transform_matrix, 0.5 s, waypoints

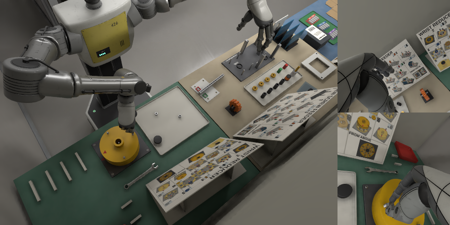R 523 -137 115, -1 0 -100, 77 -63 -1, 1, tips 17 38 134, 18 63 135, 7 47 69, -11 46 60. L 592 381 404, 0 0 -100, -100 0 0, 104, tips 9 10 133, 25 -112 135, 7 -113 135, -11 -113 131. Base. Camera 915 -279 1025, -35 31 -88, 60 80 4
right matrix: 0.634 0.773 -0.005 0.523 0.773 -0.634 0.003 -0.137 -0.001 -0.006 -1.000 0.115; gripper: 0.001; thumb: 0.017 0.038 0.134; index: 0.018 0.063 0.135; middle: 0.007 0.047 0.069; ring: -0.011 0.046 0.060
left matrix: 0.000 -1.000 -0.002 0.592 -1.000 0.000 -0.001 0.381 0.001 0.002 -1.000 0.404; gripper: 0.104; thumb: 0.009 0.010 0.133; index: 0.025 -0.112 0.135; middle: 0.007 -0.113 0.135; ring: -0.011 -0.113 0.131
base: 0.000 0.000 0.000

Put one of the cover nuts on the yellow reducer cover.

right matrix: 0.623 0.782 0.003 0.594 0.782 -0.623 0.000 -0.224 0.002 0.002 -1.000 0.112; gripper: 0.000; thumb: 0.017 0.048 0.130; index: 0.019 0.053 0.132; middle: 0.007 0.048 0.068; ring: -0.011 0.047 0.060
left matrix: 0.000 -1.000 -0.002 0.591 -1.000 0.000 0.001 0.382 -0.001 0.002 -1.000 0.405
